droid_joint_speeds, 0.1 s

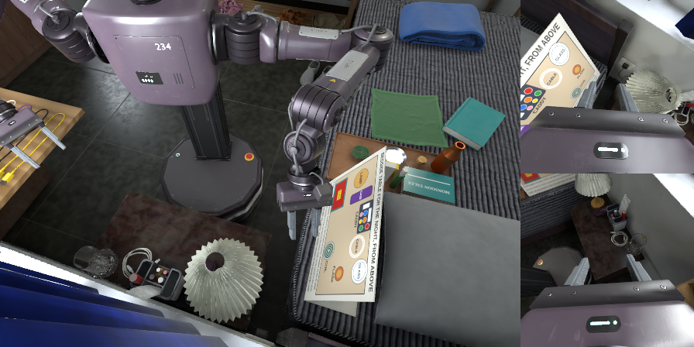R joints 72 131 -80 138 -42 35 -124, 307 -324 355, 40 58 -71, 82 -57 0, 70. L joints 91 86 -81 121 -71 -18 -46, 506 376 371, 58 7 -81, 19 -98 6, 41. Torso joints 508. Base. Camera 717 295 973, -51 -3 -86, -4 100 -1

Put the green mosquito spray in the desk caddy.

[0.00, 0.00, 0.00, 0.00, 0.00, 0.00, 0.00, 0.37, -0.04, 0.64, 0.15, -0.16, 0.02, 0.28, -0.21, 0.63, 0.000, 0.000, 0.000, 0.00]
